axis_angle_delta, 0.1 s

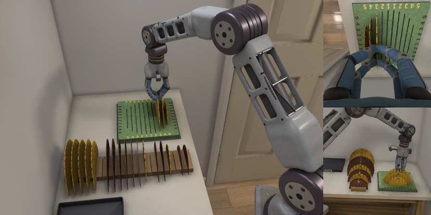R 801 -400 120, -3 6 -100, 94 35 0, 0, tips 18 -6 146, 18 6 146, -18 6 146, -18 -7 146. Base. Camera 566 536 854, 17 -75 -64, -97 -23 0

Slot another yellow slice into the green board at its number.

position: -0.1 0.4 -0.7; rotation: -0.95 -0.33 0.03 2.3; thumb: 0.0 1.0 -0.5; index: 0.0 -1.4 -0.7; middle: 0.0 -1.5 -0.8; ring: 0.0 1.5 -0.7
base: 0.0 0.0 0.0
